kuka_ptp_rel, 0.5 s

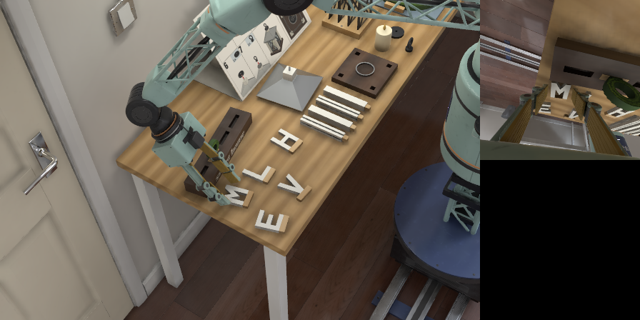R joints -45 64 71 17 76 22, 530 635 818, -55 -14 -82, 24 -97 0, 66. Torso joints 126. Base. Camera -193 1442 2334, 39 -47 -79, -83 -56 -7

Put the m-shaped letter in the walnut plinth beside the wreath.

PTP_REL {A1 -0.03, A2 0.13, A3 0.24, A4 -0.10, A5 -0.64, A6 -0.13}
GRIP(44.4)
